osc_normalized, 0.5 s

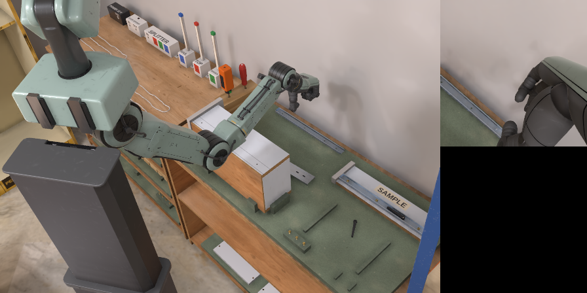R 720 -327 1000, 3 -2 -100, 90 -42 4, 22, tips 22 27 129, 23 84 130, 8 52 89, -14 49 80. Base. Camera -665 -580 2252, 64 28 -71, 27 -95 -13

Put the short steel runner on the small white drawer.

[0.277, 0.004, -0.307, -0.002, -0.011, -0.189, 0.59, 0.002, -0.020, -0.002, -0.007, 0.049, 0.014, -0.001, 0.000, 0.012, 0.000, -0.001, 0.010, 0.000, 0.000, 0.000]
